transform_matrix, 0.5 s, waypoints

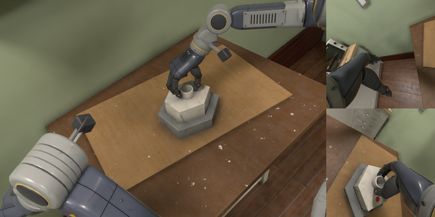R 422 -315 127, 1 -2 -100, 81 58 -1, 37, tips 15 19 125, 24 70 126, 6 72 126, -10 42 56, -22 42 51. L 523 173 265, 0 0 -100, -100 0 0, 96, tips 15 12 123, 21 -106 124, 4 -106 125, -13 -107 122, -28 -104 102. Base. Camera 184 305 755, 33 -61 -72, -93 -33 -14
right matrix: -0.580 0.815 0.008 0.422 0.814 0.580 -0.024 -0.315 -0.024 -0.007 -1.000 0.127; gripper: 0.037; thumb: 0.015 0.019 0.125; index: 0.024 0.070 0.126; middle: 0.006 0.072 0.126; ring: -0.010 0.042 0.056; little: -0.022 0.042 0.051
left matrix: 0.000 -1.000 -0.002 0.523 -1.000 0.000 0.001 0.173 -0.001 0.002 -1.000 0.265; gripper: 0.096; thumb: 0.015 0.012 0.123; index: 0.021 -0.106 0.124; middle: 0.004 -0.106 0.125; ring: -0.013 -0.107 0.122; little: -0.028 -0.104 0.102
base: 0.000 0.000 0.000

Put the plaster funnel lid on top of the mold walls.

right matrix: -0.580 0.814 0.004 0.418 0.814 0.580 -0.016 -0.314 -0.015 -0.006 -1.000 0.165; gripper: 0.045; thumb: 0.015 0.017 0.124; index: 0.024 0.076 0.126; middle: 0.006 0.077 0.126; ring: -0.010 0.040 0.064; little: -0.022 0.041 0.056
left matrix: 0.000 -1.000 -0.002 0.523 -1.000 0.000 0.000 0.174 0.000 0.002 -1.000 0.265
